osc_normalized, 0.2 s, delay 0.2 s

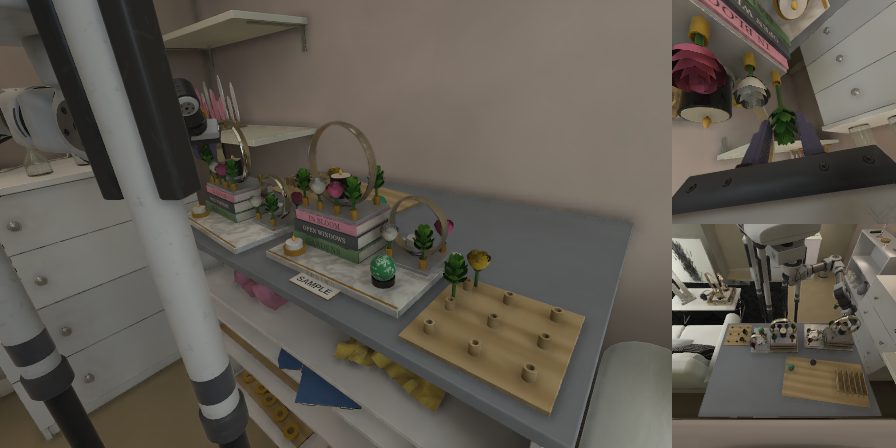R 711 222 185, 63 33 -71, -46 89 0, 35. Base. Camera -133 -405 351, 88 26 -39, 25 -96 -7

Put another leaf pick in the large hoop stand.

[0.000, 0.000, -0.028, 0.000, 0.000, 0.000, 0.41, 0.000, 0.000, 0.000]
